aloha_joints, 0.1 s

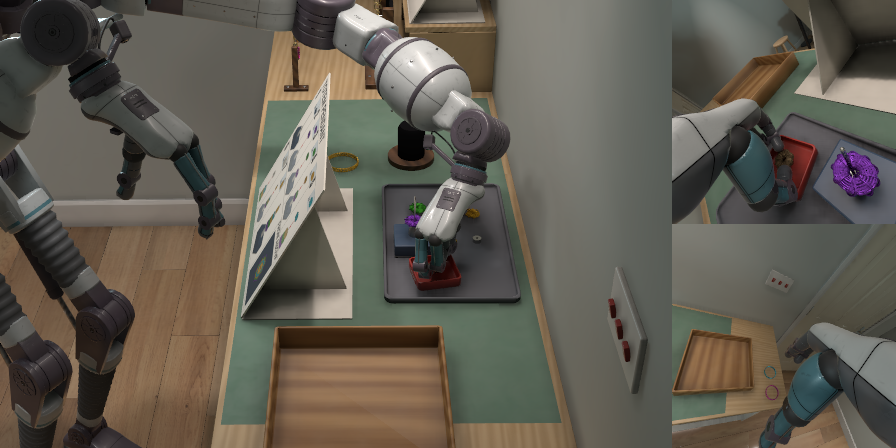R joints 104 58 -46 108 -113 97 -141, 729 -329 419, 0 0 -100, 100 0 0, 119, tips 21 -14 152, 30 130 154, 6 130 155. L joints 104 34 -91 58 122 -65 -77, 865 195 25, 0 0 -100, -2 100 0, 14, tips 24 -33 134, 26 -80 136, 9 -56 79. Torso joints 449. Base. Camera 1519 -1172 1150, -44 70 -56, 85 52 -2
[1.814, 0.600, -1.589, 1.005, 2.138, -1.142, -1.348, 0.12, 0.024, -0.033, 0.134, 0.026, -0.080, 0.136, 0.009, -0.056, 0.079, 1.807, 1.006, -0.803, 1.884, -1.977, 1.685, -2.460, 1.00, 0.021, -0.014, 0.152, 0.030, 0.130, 0.154, 0.006, 0.130, 0.155, 0.449, 0.000, 0.000, 0.000]

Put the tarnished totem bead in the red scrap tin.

[1.810, 0.597, -1.586, 1.001, 2.135, -1.138, -1.351, 0.00, 0.024, -0.037, 0.131, 0.027, -0.073, 0.132, 0.009, -0.056, 0.079, 1.807, 1.007, -0.802, 1.885, -1.976, 1.686, -2.460, 1.00, 0.021, -0.014, 0.152, 0.030, 0.130, 0.154, 0.006, 0.130, 0.155, 0.449, 0.000, 0.000, 0.000]
